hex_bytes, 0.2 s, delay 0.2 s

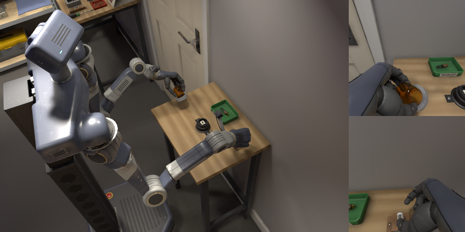R 156 1109 805, -5 81 58, 100 -1 10, 19, tips 15 23 124, 15 70 125, 6 44 74, -10 41 66, -21 39 60. L -94 1096 1072, 39 81 -44, -75 0 -66, 33, tips 15 -22 124, 20 -71 126, 4 -69 126, -13 -63 121, -28 -65 109. Base. Camera 1197, -8 76 64, 99 10 0

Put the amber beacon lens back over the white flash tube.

7C18068EA80581E81CCDF800800800800800800800800800800800800800800800800800800800800800D03800800800800800800800800800800800800800800800800800800
